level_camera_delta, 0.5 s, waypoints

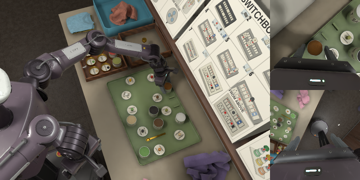R -145 836 201, 0 100 0, -58 0 -81, 110. L 198 1286 739, 34 93 -16, -41 0 -91, 68. Base. Camera 1327, 1 87 49, 100 -1 0

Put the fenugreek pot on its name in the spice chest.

R500500500 L496493502500500500473 B500500500
